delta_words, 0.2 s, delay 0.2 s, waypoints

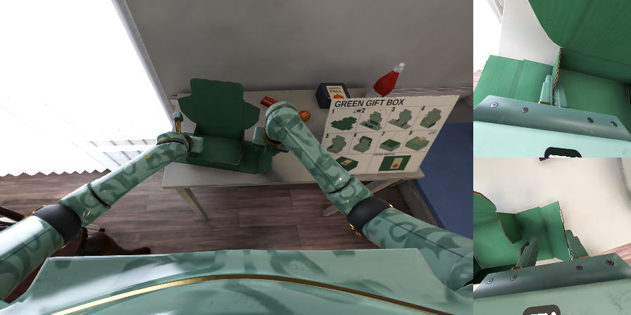R 101 525 334, -3 97 24, 98 8 -20, 52. L -159 564 407, 10 74 66, 99 2 -16, 2. Base. Camera 584, 0 86 50, 100 0 0

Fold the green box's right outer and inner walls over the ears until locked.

R left 15 down 7 away 6 tipaway 5 tipright 1 close 37 L right 2 down 16 near 2 tipaway 1 close 2 B500500500
